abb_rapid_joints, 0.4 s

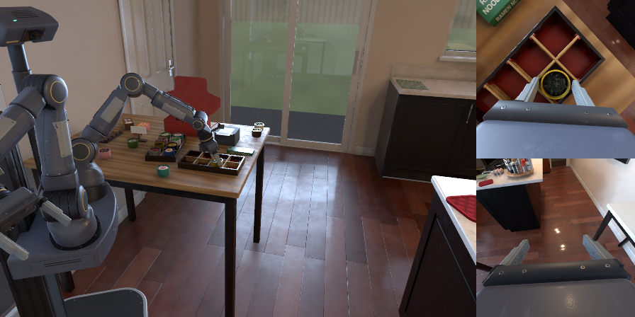R joints 91 -28 -29 120 60 76 72, 93 -512 278, 74 -46 -50, -53 -85 0, 110. L joints 2 41 3 81 -38 42 32, 627 248 51, 35 7 -93, 18 -98 0, 67. Torso joints 504. Base. Camera 337 -1206 758, 24 87 -43, 97 -26 2
T_ROB_R: MoveAbsJ [91.0,-27.8,-28.9,119.7,59.7,75.9,71.6], vmax, fine, tool0;
T_ROB_R: g_MoveTo 110.0;
T_ROB_L: MoveAbsJ [1.7,41.0,2.7,80.9,-38.2,42.0,32.1], vmax, fine, tool0;
T_ROB_L: g_MoveTo 66.8;
Set_torso [503.6];
Set_base [0.0,0.0,0.0];

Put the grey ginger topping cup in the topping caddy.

T_ROB_L: MoveAbsJ [1.7,40.1,3.0,80.8,-37.6,42.6,32.1], vmax, fine, tool0;
T_ROB_L: g_MoveTo 72.3;
Set_base [-0.1,0.1,0.0];
